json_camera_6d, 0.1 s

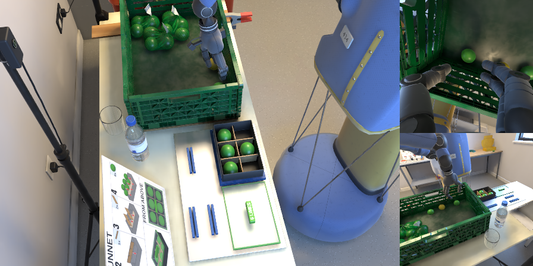R 62 -232 1484, 18 61 77, -37 -68 63, 67, tips 0 -46 176, 15 44 178, -15 45 178. Camera 1250, -3 -56 -83
{"arm": {"position": [0.062, -0.232, 1.484], "rotation": [-0.910, 0.401, -0.107, -0.375, -0.684, 0.626], "gripper": 0.067, "thumb": [0.000, -0.046, 0.176], "index": [0.015, 0.044, 0.178], "middle": [-0.015, 0.045, 0.178]}}

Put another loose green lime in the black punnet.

{"arm": {"position": [0.062, -0.217, 1.512], "rotation": [-0.894, 0.439, -0.089, -0.394, -0.676, 0.623], "gripper": 0.067, "thumb": [0.000, -0.046, 0.176], "index": [0.015, 0.044, 0.178], "middle": [-0.015, 0.045, 0.178]}}
